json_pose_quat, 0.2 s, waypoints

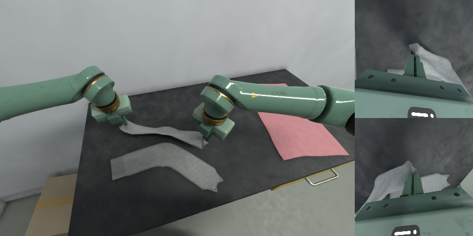R 439 -101 933, 12 -1 -99, -66 -75 -7, 3. L 501 203 932, 22 -2 -98, 31 -95 9, 3. Base. Head 0 49. Camera 148 1 1362, 66 0 -75, 0 -100 0
{"right": {"position": [0.439, -0.101, 0.933], "rotation": [0.015, -0.933, 0.355, -0.061], "gripper": 0.003}, "left": {"position": [0.501, 0.203, 0.932], "rotation": [0.028, 0.981, 0.161, 0.107], "gripper": 0.003}, "base": [0.000, 0.000, 0.000], "head": [0.002, 0.852]}

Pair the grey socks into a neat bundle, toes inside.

{"right": {"position": [0.407, -0.111, 0.932], "rotation": [0.015, -0.942, 0.331, -0.056], "gripper": 0.001}, "left": {"position": [0.455, 0.199, 0.931], "rotation": [0.029, 0.979, 0.188, 0.076], "gripper": 0.002}, "head": [0.003, 0.852]}
